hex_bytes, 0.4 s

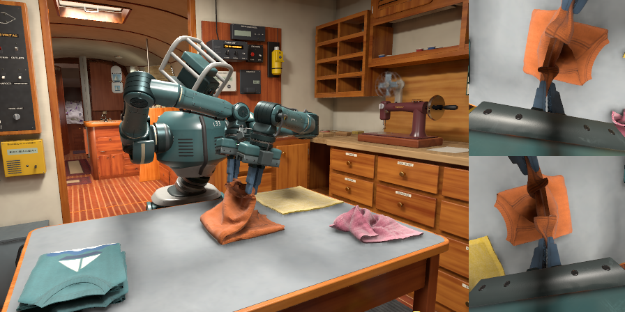R -11 232 974, -10 96 -26, -89 -20 -40, 5. L 42 232 852, -22 97 -4, 88 22 42, 6. Base. Camera 1165, 0 16 99, 100 2 0

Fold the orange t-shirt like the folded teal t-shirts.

7DE68A92E73A7F67D9FA27DA97092B8B77FD80CF5F800800800
